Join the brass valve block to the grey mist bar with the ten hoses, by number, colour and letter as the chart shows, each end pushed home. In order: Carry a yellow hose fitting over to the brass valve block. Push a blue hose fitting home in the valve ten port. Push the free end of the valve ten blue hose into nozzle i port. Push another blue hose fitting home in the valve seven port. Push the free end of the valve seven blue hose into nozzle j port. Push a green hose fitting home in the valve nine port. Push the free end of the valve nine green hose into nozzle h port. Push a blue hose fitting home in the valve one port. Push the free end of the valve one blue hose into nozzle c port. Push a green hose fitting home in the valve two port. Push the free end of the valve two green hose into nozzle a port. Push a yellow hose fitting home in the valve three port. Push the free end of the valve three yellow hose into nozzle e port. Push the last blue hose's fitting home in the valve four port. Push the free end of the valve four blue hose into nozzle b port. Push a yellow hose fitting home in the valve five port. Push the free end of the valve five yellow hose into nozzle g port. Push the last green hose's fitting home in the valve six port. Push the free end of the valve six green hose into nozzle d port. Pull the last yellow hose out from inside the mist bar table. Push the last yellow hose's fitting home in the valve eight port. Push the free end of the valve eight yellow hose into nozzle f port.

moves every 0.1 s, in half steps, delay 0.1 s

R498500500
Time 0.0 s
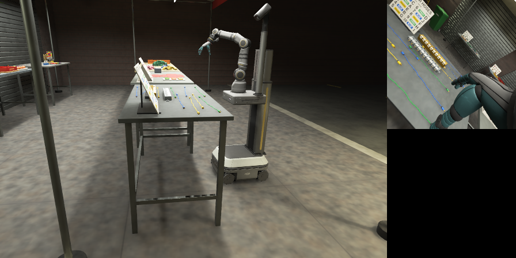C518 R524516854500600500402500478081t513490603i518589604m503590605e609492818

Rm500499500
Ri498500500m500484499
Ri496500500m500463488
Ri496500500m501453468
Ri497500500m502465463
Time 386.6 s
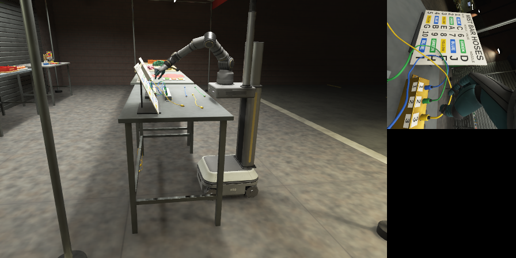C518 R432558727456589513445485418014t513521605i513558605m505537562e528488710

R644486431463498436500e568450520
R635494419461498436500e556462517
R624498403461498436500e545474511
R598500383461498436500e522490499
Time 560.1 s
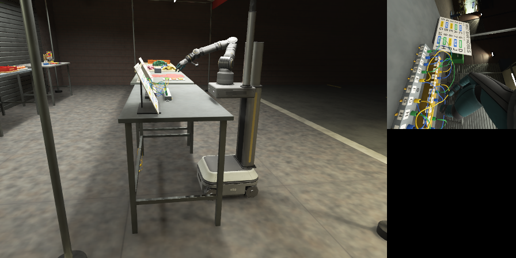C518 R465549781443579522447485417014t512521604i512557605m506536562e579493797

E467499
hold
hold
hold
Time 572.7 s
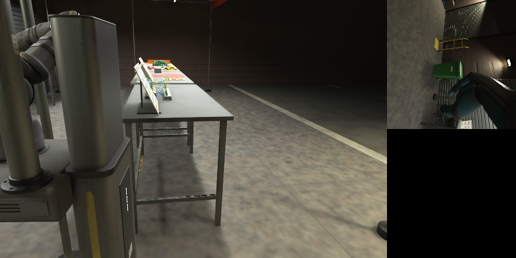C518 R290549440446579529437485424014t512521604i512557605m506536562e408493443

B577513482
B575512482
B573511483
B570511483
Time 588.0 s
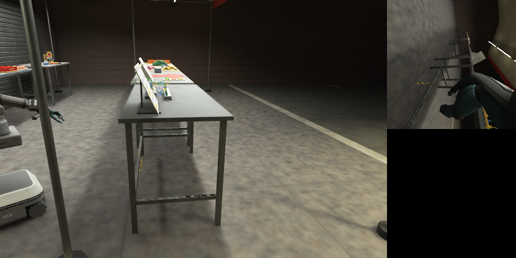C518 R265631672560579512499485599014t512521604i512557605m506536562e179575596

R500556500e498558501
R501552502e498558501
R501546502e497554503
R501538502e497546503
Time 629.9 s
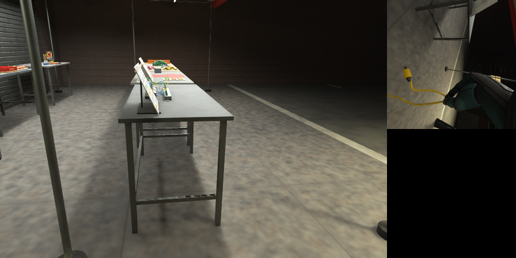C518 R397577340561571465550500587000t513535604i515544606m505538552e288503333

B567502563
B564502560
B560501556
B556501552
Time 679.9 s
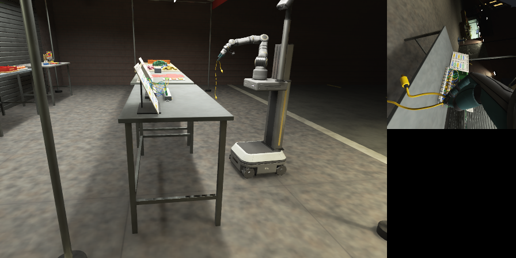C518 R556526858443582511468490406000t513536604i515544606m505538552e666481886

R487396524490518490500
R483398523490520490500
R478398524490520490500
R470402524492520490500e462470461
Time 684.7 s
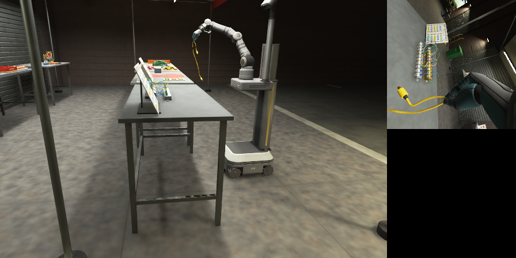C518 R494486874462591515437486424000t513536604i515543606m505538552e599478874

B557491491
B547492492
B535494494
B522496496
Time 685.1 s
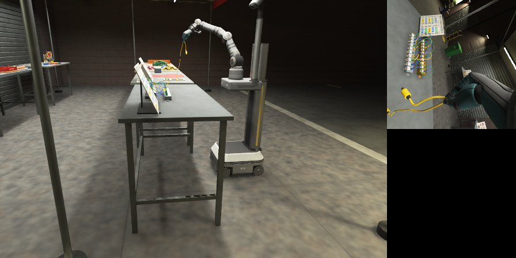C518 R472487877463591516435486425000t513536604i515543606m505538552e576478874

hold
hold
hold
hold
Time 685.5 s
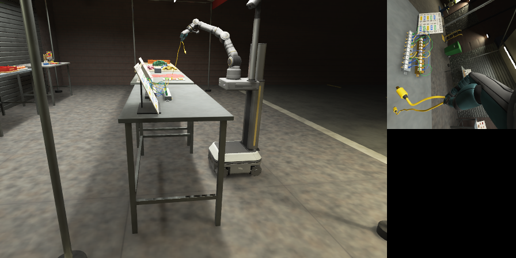C518 R469486878463591516435486426000t513536604i515543606m505538552e571478874

hold
hold
hold
hold
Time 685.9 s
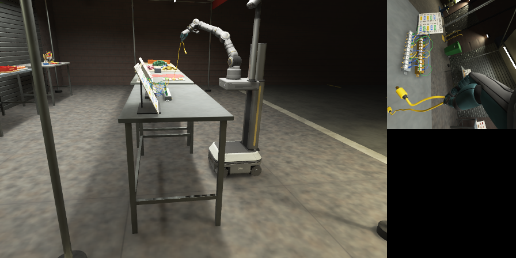C518 R469486878463591516435486426000t513536604i515543606m505538552e571478874

hold
hold
hold
hold
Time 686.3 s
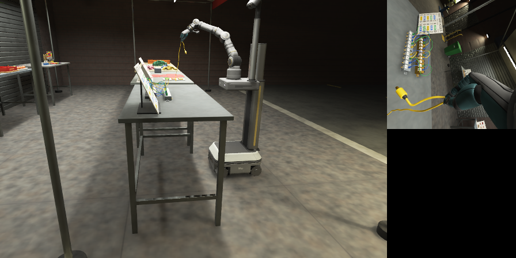C518 R469486878463591516435486426000t513536604i515543606m505538552e571478874

hold
hold
hold
hold
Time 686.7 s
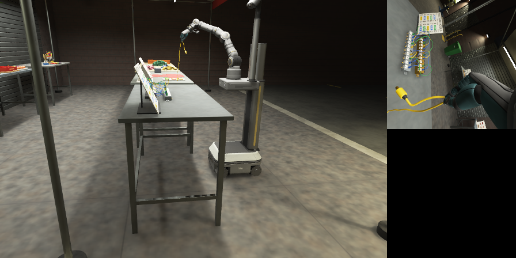C518 R469486878463591516435486426000t513536604i515543606m505538552e571478874

hold
hold
hold
hold
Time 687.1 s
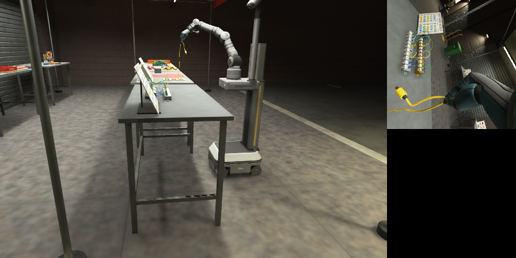C518 R469486878463591516435486426000t513536604i515543606m505538552e571478874

hold
hold
hold
hold
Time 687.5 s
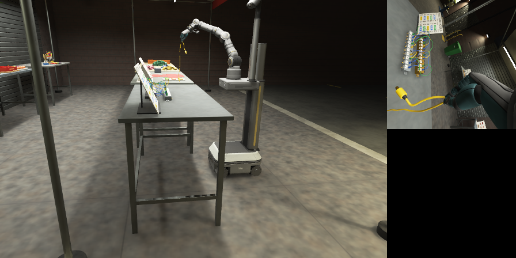C518 R469486878463591516435486426000t513536604i515543606m505538552e571478874

hold
hold
hold
hold
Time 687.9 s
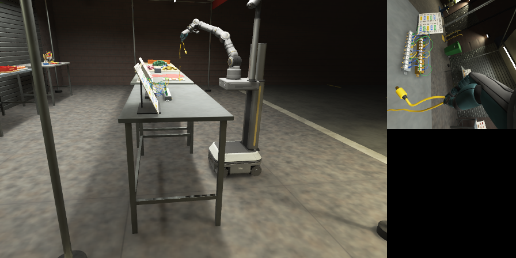C518 R469486878463591516435486426000t513536604i515543606m505538552e571478874

hold
R498510498
R497524495500502500500
R495548491498504498500
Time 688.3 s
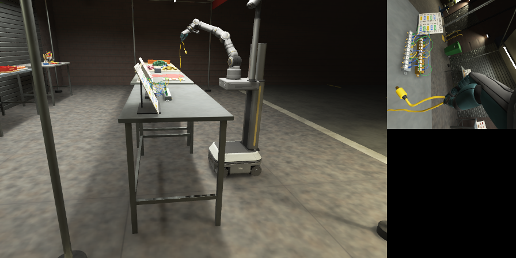C518 R469487877463591516435486426000t513536604i515543606m505538552e571478874

R494568487496506497500
R490582484497508495500
R491588482495510495500
R491588478495514493500
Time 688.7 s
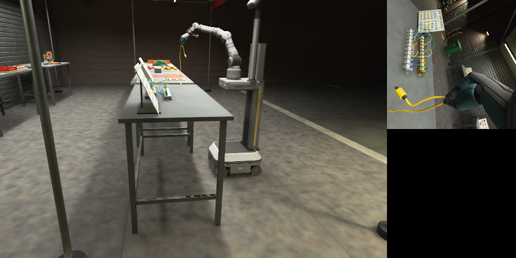C518 R468497876464592516432486428000t513536604i515543606m505538552e574477875

R494588473493514493500
R497586465493516493500
R500582458493516493500
R504576448493516491500
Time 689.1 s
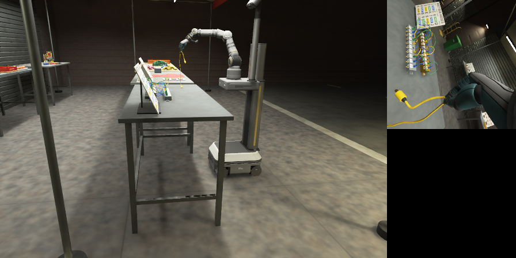C518 R467511871469594515426486434000t513536604i515543606m505538552e576476874

R507570440493516491500
R508564432493516491500
R511560429493518493500
R511558427493518493500
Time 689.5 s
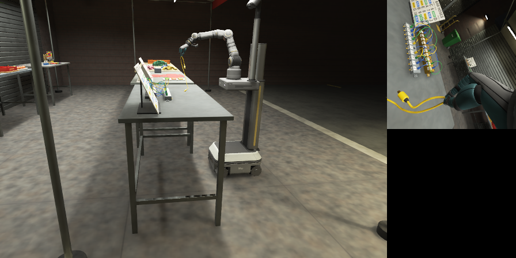C518 R468520864474596514421487440000t513536604i515543605m505538552e577473870

R513556427491518493500
R513556427491516491500
R513554427493516491500
R513554425493516491500
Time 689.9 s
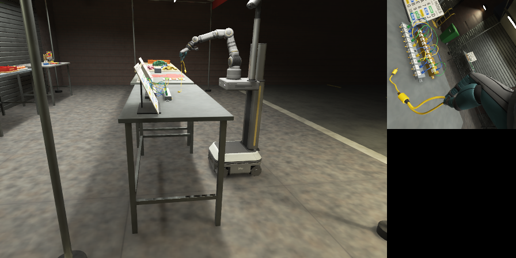C518 R471530851480597512415489449000t513536604i515543605m505538552e578471863

R513554425493516491500
R513556425493516493500
R511556427493518493500
R511556427493518493500
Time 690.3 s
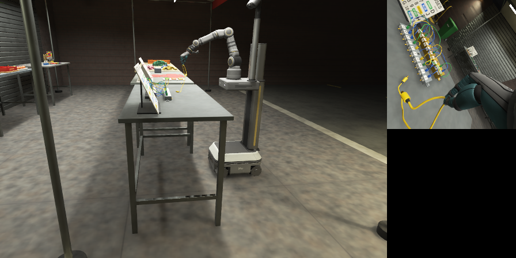C518 R473539840485598510410491457000t513536604i515543605m505538552e576469857

R511554427493518493500
R513554427491516491500
R513554427491516491500
R513556427491516491500
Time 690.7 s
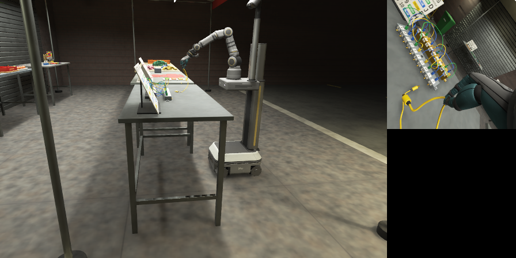C518 R475546830490599508407493465000t513536604i515543605m505538552e573469851

R513556427493516493500
R513556427493516493500
R515558429493516493500
R516564436493516493500
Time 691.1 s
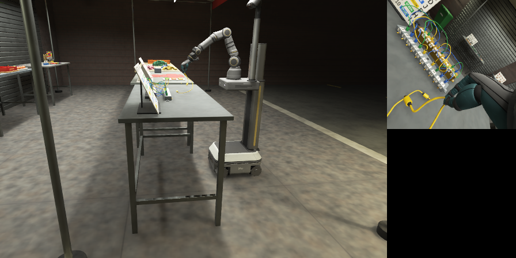C518 R478556817495600504403497474000t513536604i515543605m505538552e569470846

R517570442495514493500
R519576454497512495500
R520582465497508495500
R522586477496506497500
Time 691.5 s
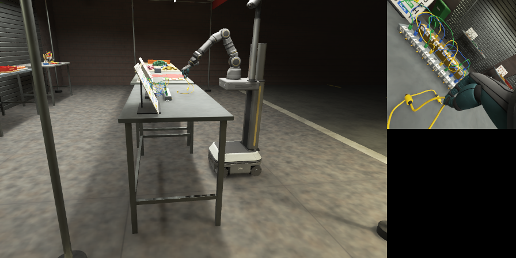C518 R481567808499600502402500481000t513536604i515543605m505538552e565472838

R524590486
R524588491
R523584493500502500500
R519572497e502546391
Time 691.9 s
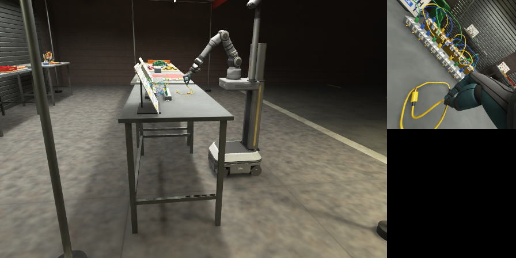C518 R485581805501600500401501483000t511536604i515543605m505538552e562476826

R516562498
R512548500
R510538502
R506528501
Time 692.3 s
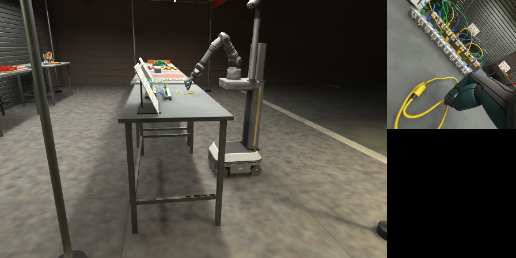C518 R487591805501600500401501484000t511537604i515543605m505538552e562483811

R504520501
hold
hold
hold
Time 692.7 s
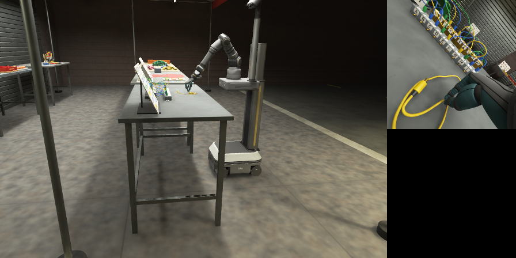C518 R488594805500600500401500484000t511537604i515543605m505538552e562486807

hold
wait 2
R499500504
hold
hold
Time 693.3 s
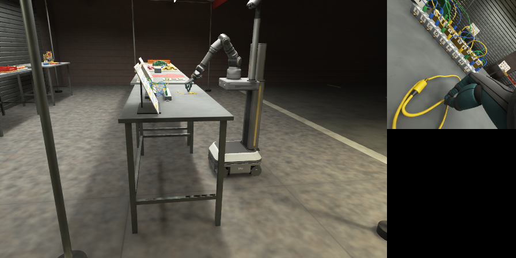C518 R488594805500600500401500484000t511537604i515543605m505538552e562486807

hold
hold
Rt503515494i502483493
Rt502507497i501491496m500500502
Rt502492500i499506500m500500505
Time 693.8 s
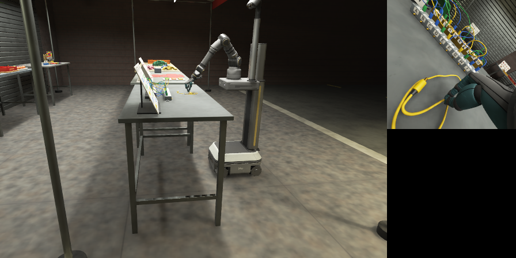C518 R488594805500600500401500484000t511537604i515543605m505538552e562486807

Rt502482500i498518500m500499509
Rt502480501i498519500
Rt500487501i499513500m500500502
R500498502m500500502
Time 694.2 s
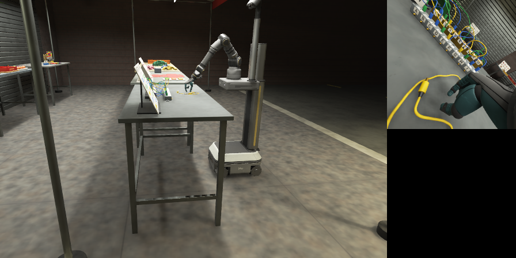C518 R488594805500600500401500484011t513523604i513556606m505537560e562486807

hold
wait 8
R500498500
R500486500
R500472502
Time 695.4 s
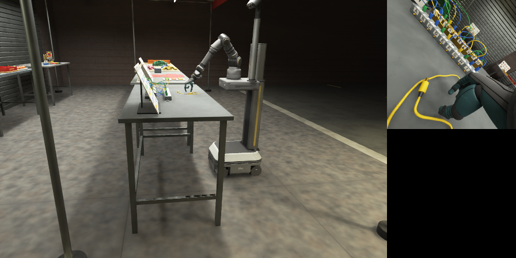C518 R488594805500600500401500484019t513517605i513561605m505537562e562486807

R500450502
R500432502
R500420500
R500416502
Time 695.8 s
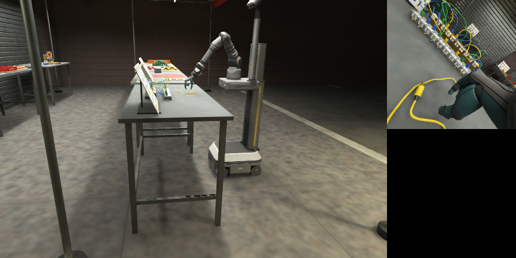C518 R488587805500600500401500484019t513517605i513561605m505537562e563481812

R500416502
R498420502
R498432502
R498448502
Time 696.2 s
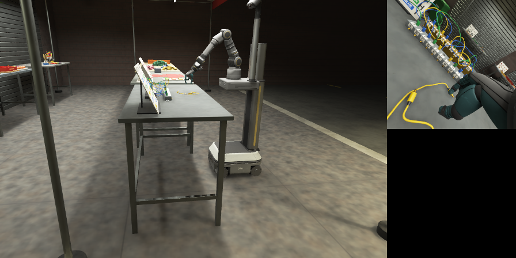C518 R488575805500600500401500484019t513517605i513561605m505537562e566473827

R500468500
hold
hold
hold
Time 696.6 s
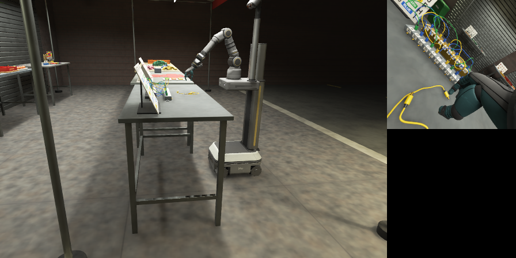C518 R488569805500600501401500484019t513517605i513561605m505537562e568471833

hold
hold
B502504500
B505511500
R498500500 B509520500
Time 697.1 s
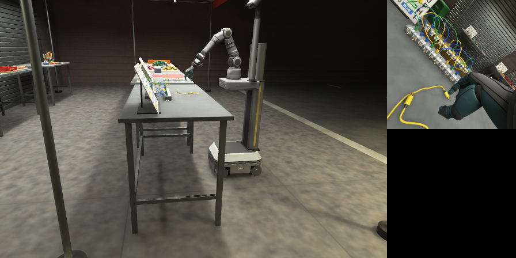C518 R488569805500600500401500484019t513517605i513561605m505537562e568471833

B512529500
B515537500
B518544500
B521550500
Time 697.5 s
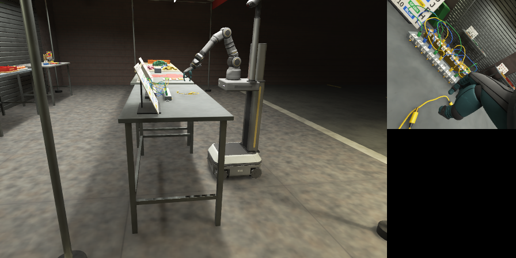C518 R485569792500600500401500484019t513517605i513561605m505537562e566471822

B524556500
B526561500
B527565500
B528568500
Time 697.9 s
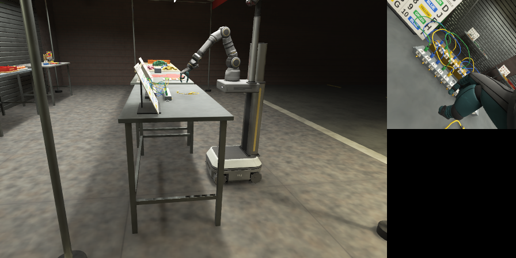C518 R479569767500600500401500484019t513517605i513561605m505537562e560471799

B529570500
B530570501
B529569501
B529568500
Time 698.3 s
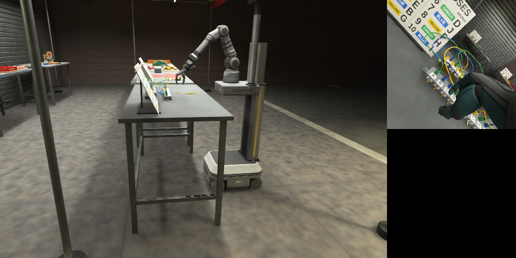C518 R472569737500600500401500484019t513517605i513561605m505537562e553471769

B527565500
B526561500
B523556500
B521551500
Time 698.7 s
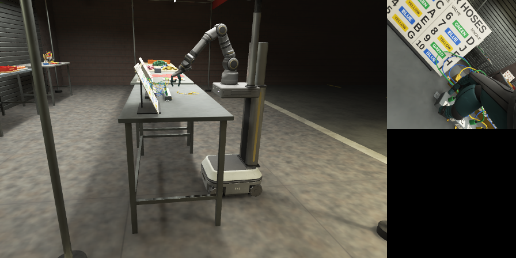C518 R466569713500600501401500484019t513517605i513561605m505537562e546471742

B518544500
B516537500
B513528500
B509520500
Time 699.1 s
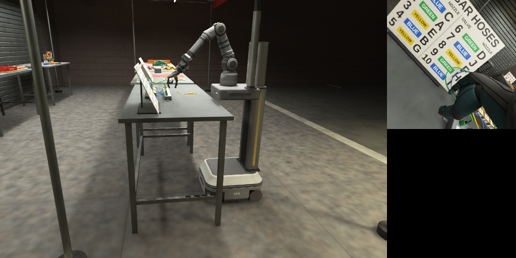C518 R461569692500600501401500484019t513517605i513561605m505537562e542471722

B505511500
hold
hold
hold
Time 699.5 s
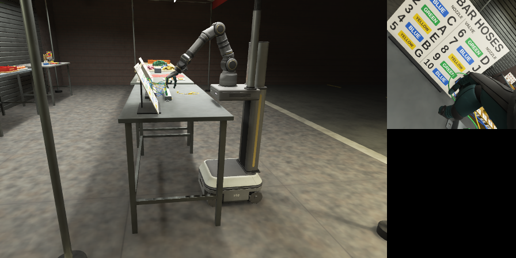C518 R460569688500600500401500484019t513517605i513561605m505537562e540471716

hold
R501490508t500504500i500498500
R505482523t500505499
R521472562502502500500t500510498i500493499m500500499
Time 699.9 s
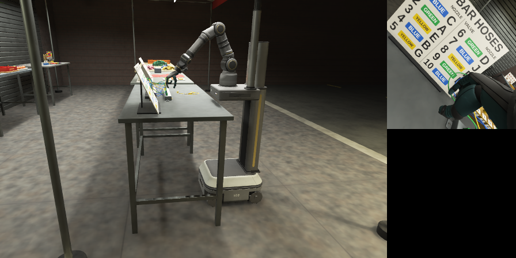C518 R460569688500600501401500484017t513519605i513560605m506537562e540471717

R537468603506504499500t500502500i500499500m499500500
R552474637512506500500t500506499i500494499m500500499
R557486656520508499500t500497501i500501501m500500501
R550498663526510500500
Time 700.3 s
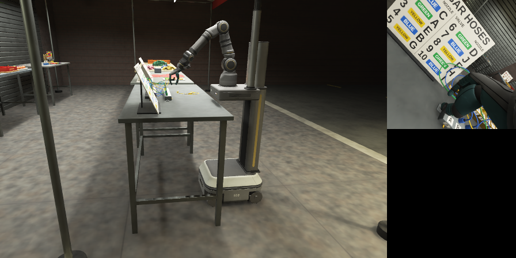C518 R464565700500600503401501485010t513524604i513557605m505536562e547468722

R539504668533512499500
R526506674535514499500t500498500
R517508681535516497500
R514508684535516499500
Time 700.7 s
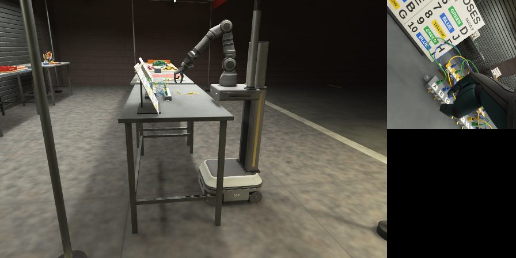C518 R471565730500598519400502492012t513522605i513557606m505536563e555466726

R512508684536516500500
R507508679536516500500
R499508674536516500500
R482510671536516500500
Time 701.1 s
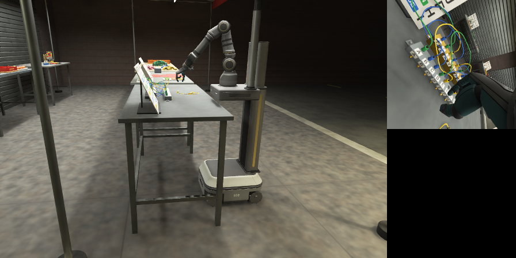C518 R472566758503593537400503501013t513521604i513557606m505536563e552466728

R470514671536514500500
R456524669536514500500
R450540666534514501500
R454564657530512501500
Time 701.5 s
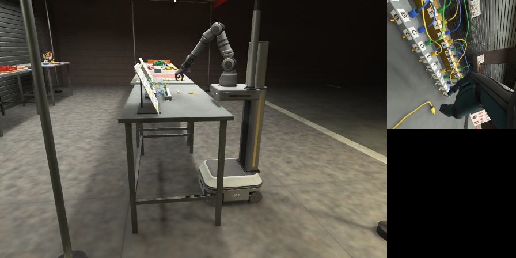C518 R468568784507585553400503509013t513521604i513557606m505536563e542470733

R460586642524510502500
R473592609516506502500
R482584574
R491564543506500503500
